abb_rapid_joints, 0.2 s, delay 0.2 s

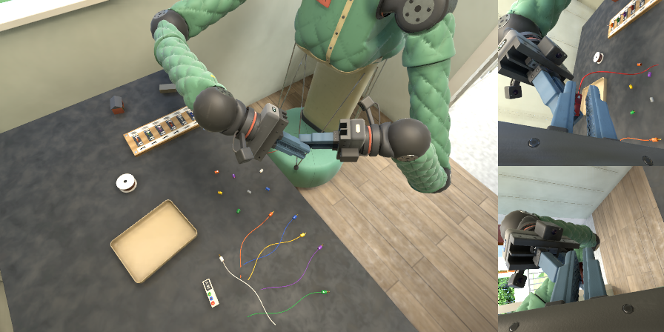R joints 77 10 -71 87 -52 65 10, 672 303 253, -52 75 -41, 53 -10 -84, 7. L joints 14 39 10 132 -97 66 -94, 646 289 250, 60 -76 -23, -30 5 -95, 14. Torso joints 578. Camera 998 452 742, -37 -35 -86, -72 70 3
T_ROB_R: MoveAbsJ [76.6,10.3,-70.7,87.2,-52.0,64.9,10.2], vmax, fine, tool0;
T_ROB_R: g_MoveTo 7.1;
T_ROB_L: MoveAbsJ [13.9,38.9,9.8,132.2,-97.2,65.5,-94.1], vmax, fine, tool0;
T_ROB_L: g_MoveTo 13.8;
Set_torso [577.8];

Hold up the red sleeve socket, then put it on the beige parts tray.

T_ROB_R: MoveAbsJ [79.3,10.4,-69.4,80.4,-52.3,71.0,4.2], vmax, fine, tool0;
T_ROB_R: g_MoveTo 0.2;
T_ROB_L: MoveAbsJ [8.6,40.5,18.4,135.3,-93.5,66.7,-90.5], vmax, fine, tool0;
